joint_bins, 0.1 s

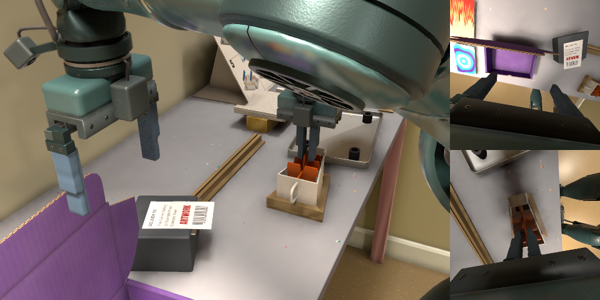R joints 95 37 -103 122 -92 80 -6, 358 -110 104, 0 -1 -100, -100 0 0, 10. L joints -28 129 33 101 123 -83 29, 429 331 288, 0 0 -100, 0 -100 0, 110. Torso joints 373. Base. Camera 110 656 555, 43 -76 -48, -88 -47 -4

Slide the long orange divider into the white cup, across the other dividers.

128 128 128 128 128 128 128 38 128 128 128 128 128 128 128 255 128 128 128 128
